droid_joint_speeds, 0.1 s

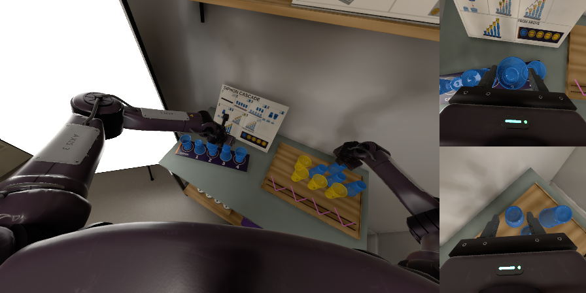R joints 34 54 -44 56 -36 -45 -60, 552 -611 884, 26 -53 -81, -90 -44 0, 60. L joints 82 21 -114 84 -33 -25 -58, 599 9 942, 52 -23 -83, -41 -91 0, 68. Torso joints 863. Base. Camera 128 4 1563, 56 5 -83, 9 -100 0

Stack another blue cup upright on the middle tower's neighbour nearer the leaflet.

[0.00, 0.00, 0.00, 0.00, 0.00, 0.00, 0.00, 0.45, 0.01, -0.01, 0.01, -0.02, -0.03, 0.02, 0.00, 0.30, 0.000, 0.000, 0.000, 0.00]
